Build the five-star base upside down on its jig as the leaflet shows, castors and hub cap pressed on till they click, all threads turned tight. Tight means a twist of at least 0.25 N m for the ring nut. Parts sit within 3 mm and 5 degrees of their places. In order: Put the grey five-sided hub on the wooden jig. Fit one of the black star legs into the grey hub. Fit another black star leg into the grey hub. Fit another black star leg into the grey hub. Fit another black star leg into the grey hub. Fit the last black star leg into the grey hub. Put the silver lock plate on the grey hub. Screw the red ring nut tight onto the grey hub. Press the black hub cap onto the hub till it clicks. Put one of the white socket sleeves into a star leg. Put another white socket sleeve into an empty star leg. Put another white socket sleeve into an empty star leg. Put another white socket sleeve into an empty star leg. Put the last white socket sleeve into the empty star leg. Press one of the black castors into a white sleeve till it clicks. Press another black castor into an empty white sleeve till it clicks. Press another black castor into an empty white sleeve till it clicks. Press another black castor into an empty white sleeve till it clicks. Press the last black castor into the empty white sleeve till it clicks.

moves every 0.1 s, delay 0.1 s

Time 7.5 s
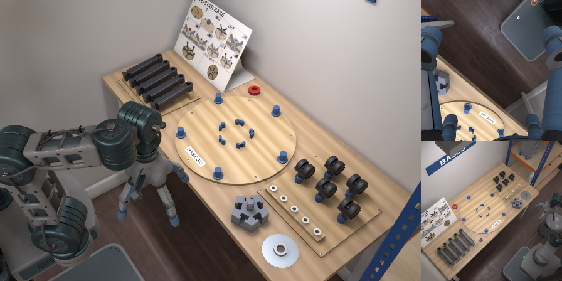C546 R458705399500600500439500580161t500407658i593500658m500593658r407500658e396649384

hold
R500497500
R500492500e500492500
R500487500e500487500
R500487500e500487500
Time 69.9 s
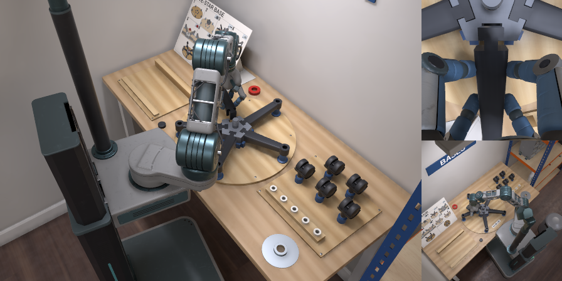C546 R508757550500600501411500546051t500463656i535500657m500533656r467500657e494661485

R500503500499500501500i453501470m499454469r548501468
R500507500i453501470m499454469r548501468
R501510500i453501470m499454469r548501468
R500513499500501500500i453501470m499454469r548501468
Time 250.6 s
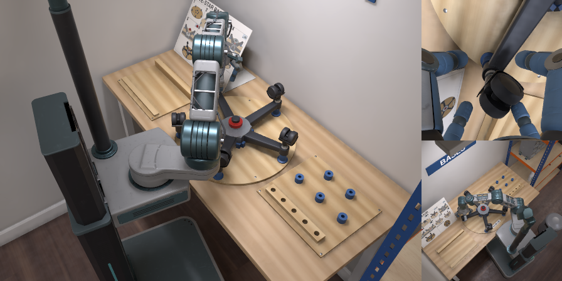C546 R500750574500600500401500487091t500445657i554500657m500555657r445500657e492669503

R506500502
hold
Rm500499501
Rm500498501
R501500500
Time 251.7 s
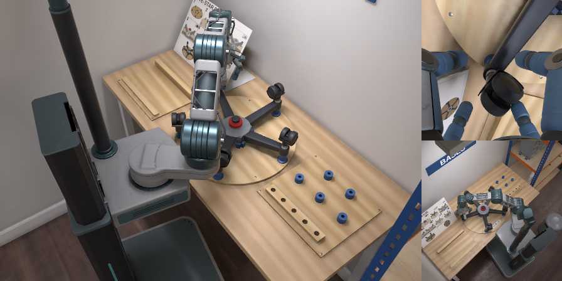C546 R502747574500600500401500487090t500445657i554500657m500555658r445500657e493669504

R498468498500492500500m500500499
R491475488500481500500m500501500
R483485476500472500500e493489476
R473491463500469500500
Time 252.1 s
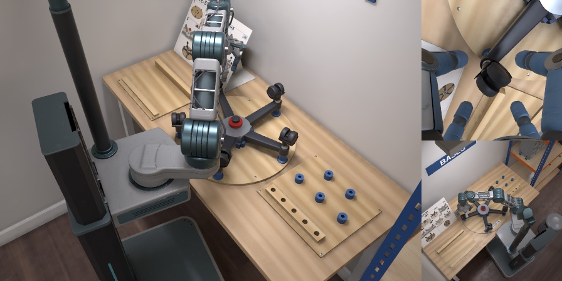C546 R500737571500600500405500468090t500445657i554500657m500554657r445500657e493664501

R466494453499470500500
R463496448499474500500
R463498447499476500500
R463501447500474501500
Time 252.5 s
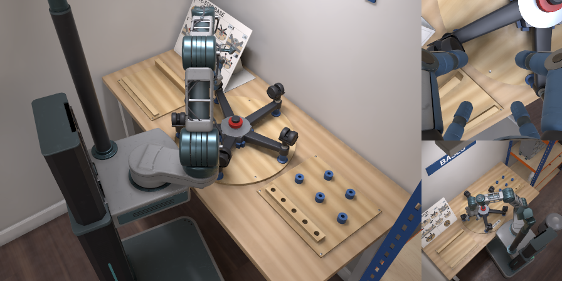C546 R486734552500600500426501433090t500445657i554500657m500554657r445500657e486657483

R462505449499471501500
R466511453499469500500e492484466
R471517460499469500500e498486476
R478524470499476501500e502490488
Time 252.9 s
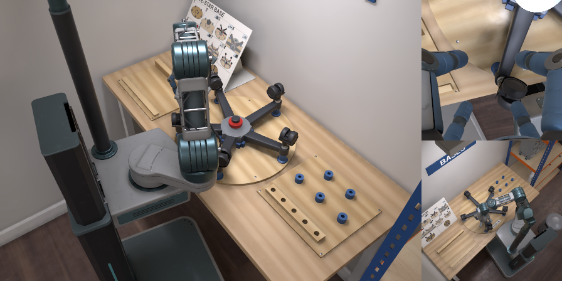C546 R471737531501600501461501408090t500445657i554500657m500554657r445500657e481649465

R485528479499487501500e502495499
R492525488499495500500e502498506
R496519495e502499508
R499510501
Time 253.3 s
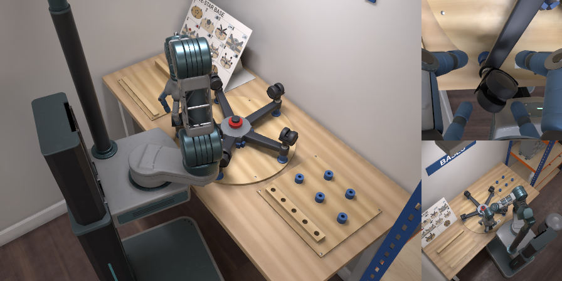C546 R465748523500600500479500402090t500445657i554500657m500554657r445500657e482646463

R499503505
R499500506
R499500506
R500500506
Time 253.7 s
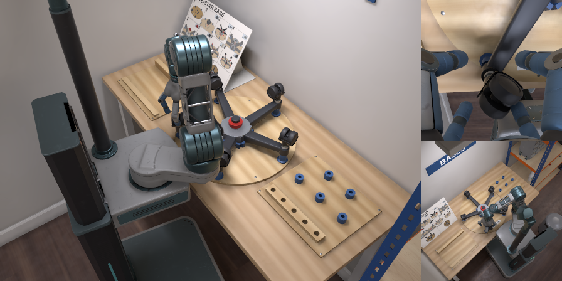C546 R465750525500600499478499402090t500445657i554500657m500555657r445500657e482646466

R500500506
hold
hold
R500499500
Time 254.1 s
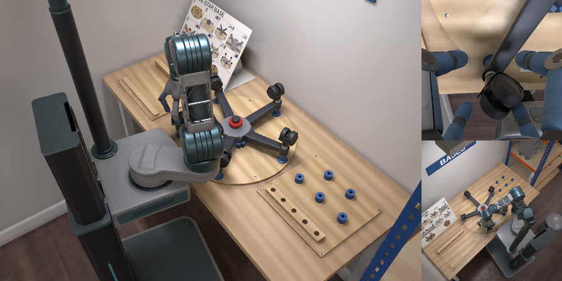C546 R465750527500600499478500402091t500445657i554500657m500555657r445500657e481647468

hold
R500498500
R500491500m500499500
R500481500
R500466500
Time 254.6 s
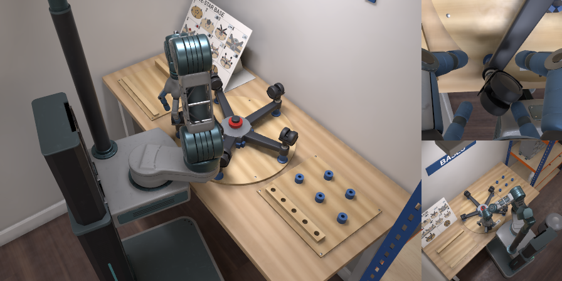C546 R465747527500600500478500402090t500445657i554500657m500555657r445500657e482647467

R500455500
R500451500
R500453500
R500463500
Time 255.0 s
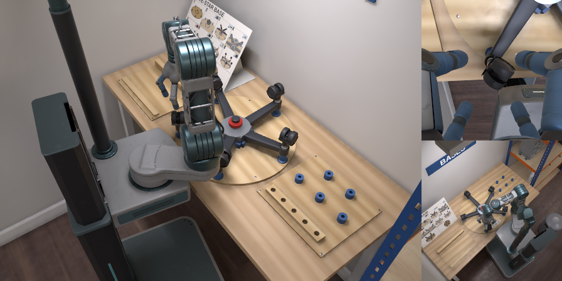C546 R465728527500600500478500402090t500445657i554500657m500554657r445500657e484645460

R500476500
R500488500
hold
hold
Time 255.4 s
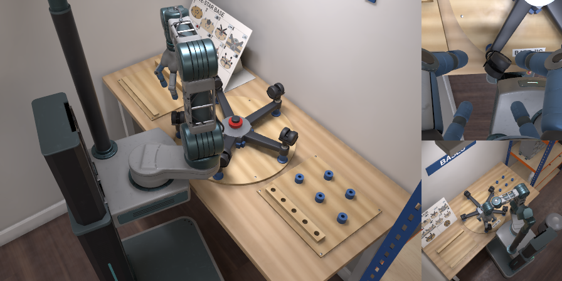C546 R465719527500600500478500402090t500445657i554500657m500554657r445500657e485644458

hold
hold
hold
hold
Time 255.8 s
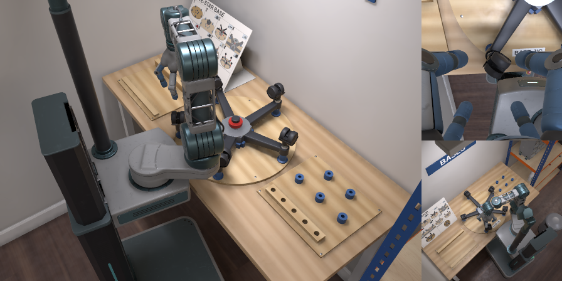C546 R465719527500600500478500402090t500445657i554500657m500554657r445500657e485644458

hold
hold
hold
hold
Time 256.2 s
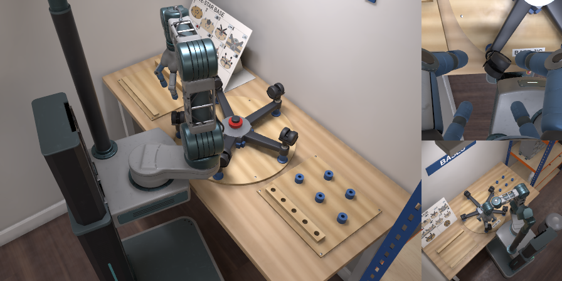C546 R465719527500600500478500402090t500445657i554500657m500554657r445500657e485644458

done
